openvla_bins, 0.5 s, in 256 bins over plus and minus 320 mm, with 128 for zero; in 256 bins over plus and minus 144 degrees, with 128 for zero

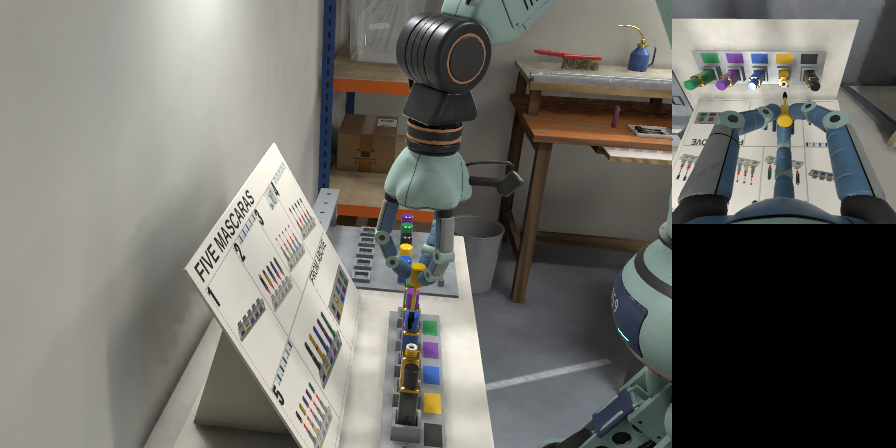R 98 52 777, -4 91 42, -59 31 -74, 13, tips 0 -13 146, 13 7 146, -13 8 146. Base. Camera 559, 4 -91 -41

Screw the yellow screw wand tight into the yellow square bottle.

130 131 130 128 128 128 0 128 127 128 129 129 129 127 129 129 128 128 128
